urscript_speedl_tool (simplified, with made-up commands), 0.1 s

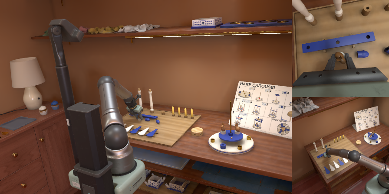R -126 789 1889, 26 89 36, 80 1 -60, 31. Camera 1594, -3 32 95, 100 10 0

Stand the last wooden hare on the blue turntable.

speedl(in_tool([0.024, 0.005, -0.049, 0.04, 0.00, -0.08]), a=5)
rq_move(206)
